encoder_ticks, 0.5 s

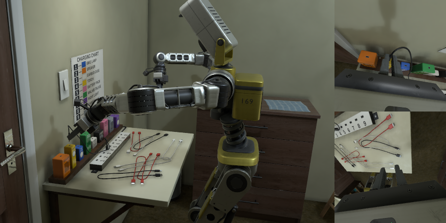R joints 102 76 -98 105 114 -88 28, 380 -311 210, -10 34 -93, 0 -94 -34, 26. L joints 94 46 -110 96 44 -49 73, 618 232 159, 73 0 -68, 0 -100 0, 9. Torso joints 423. Base. Camera -22 1434 672, 19 -94 -29, -98 -21 3
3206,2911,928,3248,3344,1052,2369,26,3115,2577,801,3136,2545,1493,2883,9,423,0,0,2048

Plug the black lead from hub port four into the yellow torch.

3206,2911,928,3248,3344,1052,2369,26,3092,2572,803,3126,2519,1505,2899,0,424,0,0,2048
